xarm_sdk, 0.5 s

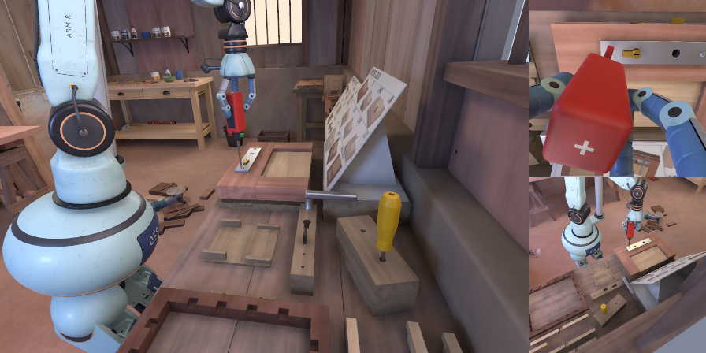R 321 166 251, -1 0 -100, 71 71 -1, 26, tips 0 -47 146, 10 3 147, 1 5 143. Base. Camera 333 -657 417, 5 91 -42, 100 -8 -6
arm.set_servo_cartesian([321.1, 166.3, 251.0, -179.5, -0.3, 135.2])
arm.set_gripper_position(153)
arm.move_thumb(0.0, -47.2, 145.8)
arm.move_index(9.7, 3.2, 147.2)
arm.move_middle(1.4, 4.8, 143.0)
base.move(0.0, 0.0, 0.0)

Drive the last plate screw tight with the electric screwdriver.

arm.set_servo_cartesian([321.2, 165.8, 243.0, -179.7, -0.2, 135.1])
arm.set_gripper_position(207)
arm.move_thumb(0.0, -14.7, 136.6)
arm.move_index(-27.9, -15.7, 113.7)
arm.move_middle(25.8, -14.5, 116.3)
